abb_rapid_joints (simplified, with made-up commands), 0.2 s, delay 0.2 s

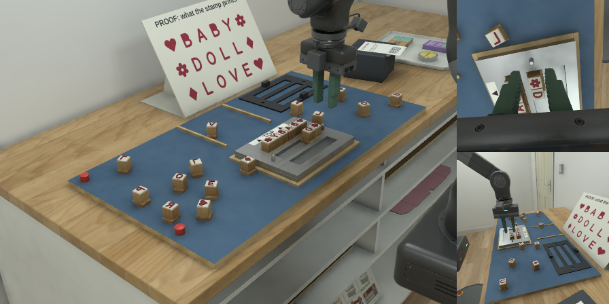R joints 8 27 102 0 51 91, 451 -117 104, 0 1 -100, -99 16 0, 28. Torso joints 459. Camera -111 864 604, 57 -67 -48, -77 -63 -4
MoveAbsJ [7.7,27.5,101.6,0.4,50.8,91.4], v10, fine, tool0;
g_MoveTo 27.8;
Set_torso [459.3];

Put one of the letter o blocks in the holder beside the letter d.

MoveAbsJ [22.2,31.4,96.4,0.0,52.1,90.6], v300, fine, tool0;
